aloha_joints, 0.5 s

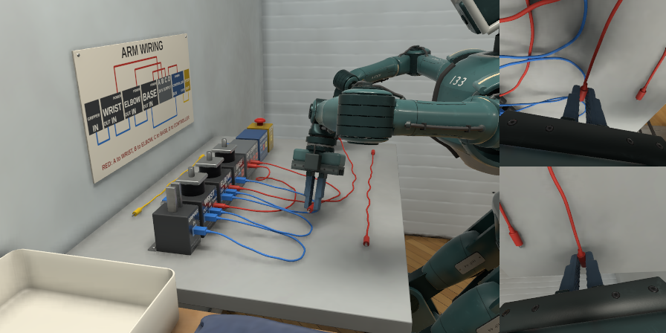R joints 104 71 -110 118 -105 93 -58, 404 -383 59, 8 -33 -94, 97 26 0, 11. L joints 101 37 -106 114 -95 96 -29, 415 192 57, 7 34 -94, -97 25 1, 11. Torso joints 295. Base. Camera 289 1117 483, 27 -90 -34, -96 -27 -3
[1.765, 0.646, -1.854, 1.989, -1.654, 1.673, -0.500, 0.10, 1.823, 1.240, -1.914, 2.062, -1.840, 1.625, -1.015, 0.10, 0.295, 0.000, 0.000, 0.000]

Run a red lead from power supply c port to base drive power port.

[1.784, 0.504, -1.806, 1.688, -1.696, 1.602, -1.040, 0.00, 1.860, 1.056, -1.885, 1.883, -1.799, 1.532, -1.381, 0.00, 0.296, 0.000, 0.000, 0.000]
